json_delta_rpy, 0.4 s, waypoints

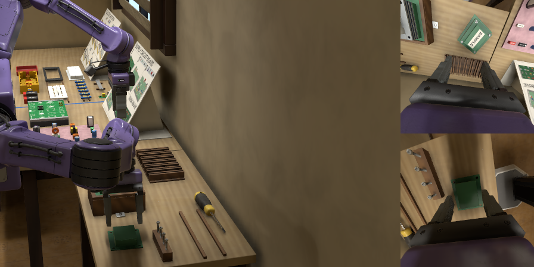R 368 -193 827, -2 -24 -97, -100 9 0, 66. L 436 225 975, 0 0 -100, 2 100 0, 68. Base. Camera 120 -1618 1591, 28 90 -35, 96 -29 2

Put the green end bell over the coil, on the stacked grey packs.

{"right": {"position": {"x": 0.9, "y": -1.8, "z": -32.4}, "rotation": {"roll": 0.1, "pitch": 0.0, "yaw": 0.0}}, "left": {"position": {"x": 0.2, "y": -0.2, "z": -0.2}, "rotation": {"roll": 0.0, "pitch": 0.3, "yaw": 0.0}}}
